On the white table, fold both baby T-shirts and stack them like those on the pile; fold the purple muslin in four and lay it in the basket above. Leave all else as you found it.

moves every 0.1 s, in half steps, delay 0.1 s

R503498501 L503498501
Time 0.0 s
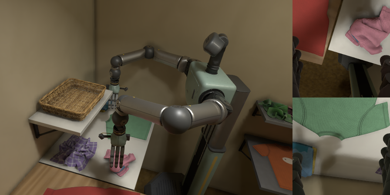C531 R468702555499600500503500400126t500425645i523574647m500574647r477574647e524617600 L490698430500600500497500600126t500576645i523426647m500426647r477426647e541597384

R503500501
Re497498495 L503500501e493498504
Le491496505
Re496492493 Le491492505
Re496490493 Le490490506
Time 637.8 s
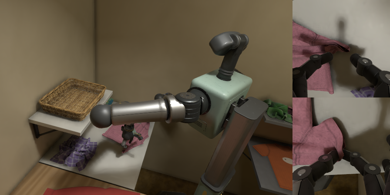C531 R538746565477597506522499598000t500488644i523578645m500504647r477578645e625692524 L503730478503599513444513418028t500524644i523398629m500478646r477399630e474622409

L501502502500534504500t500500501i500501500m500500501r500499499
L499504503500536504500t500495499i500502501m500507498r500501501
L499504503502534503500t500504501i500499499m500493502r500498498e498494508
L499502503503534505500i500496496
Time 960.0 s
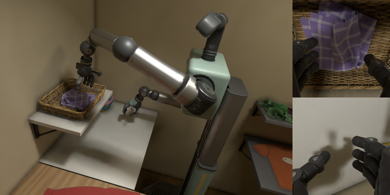C531 R497723552459591508411459517036t500472645i523526646m500526647r477526647e609680530 L431645496487599503473499404075t500548645i523455647m500455647r477454647e490561439

hold
hold
hold
hold
L504506500501500497500t500497500i500503500m500503500r500504500
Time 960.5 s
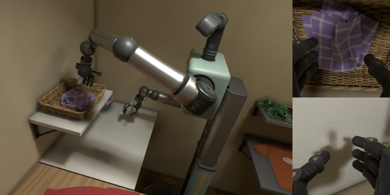C531 R497723552459591508411458517036t500472645i523526646m500526647r477526647e609680531 L431645497486599503475499403075t500548645i523455647m500455647r477454647e490561439

L507514500t500495500i500505500m500505500r500505500
L509518499500500496500r500505500
L508518498t500496500i500504500m500504500r500504500
L508518498501500497500t500500499i500501500m500501500r500501500
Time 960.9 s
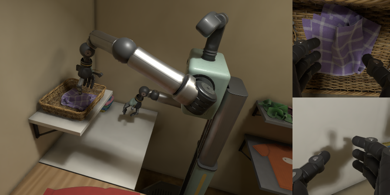C531 R497723552459591508411458517036t500472645i523526646m500526647r477526647e609680531 L432648497489599503476500403067t500544645i523459647m500459647r477459647e490563440

L508518498501500497500t500495500i500503500m500503500r500503500
L509518499500500496500t500499500i500501500m500501500r500501500
L509518499500500496500t500497500i500502500m500502500r500502500
L509518499500500496500t500499500i500501500m500501500r500501500
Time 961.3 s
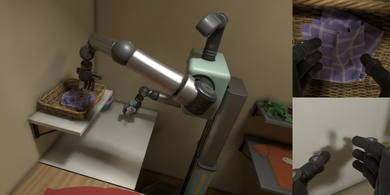C531 R497723552459591508411458517036t500472645i523526646m500526647r477526647e609680531 L433652497492600503475501403063t500541645i523461647m500461647r477461647e489565440

L508516498501500497500
L506516499501500497500
L505516497
L503516498
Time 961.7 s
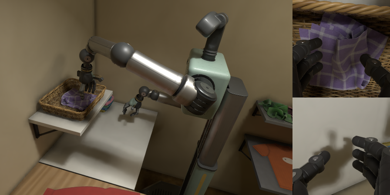C531 R497723552459591508411458517036t500472645i523526646m500526647r477526647e609680531 L434656497494600503476502403062t500541645i523461647m500461647r477461647e488568441

L503516498
L503514498499500498500
L503514498
L503516498
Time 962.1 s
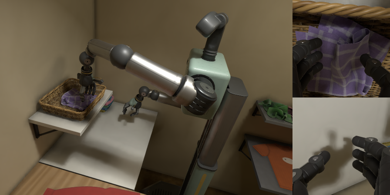C531 R497723552459591508411458517036t500472645i523526646m500526647r477526647e609680531 L434660497495600503476501403061t500541645i523461647m500461647r477461647e488570441

L503516498502500499500
L503516498
L503514498499500498500
L503508498
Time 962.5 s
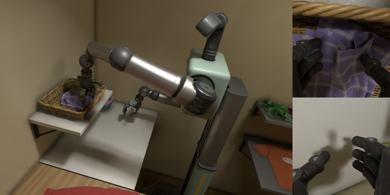C531 R497723552459591508411458517036t500472645i523526646m500526647r477526647e609680531 L434664497496600503476502403061t500541645i523461647m500461647r477461647e487573441

hold
hold
hold
hold
L502500496
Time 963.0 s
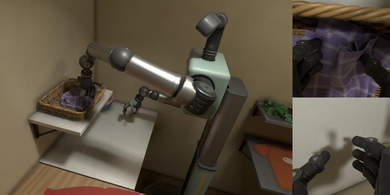C531 R497723553459591508411458517036t500472645i523526646m500526647r477526647e609680531 L434665497497600502476501403061t500541645i523461647m500461647r477461647e487574443

L503502498
L503504498
L503504498
L503504498
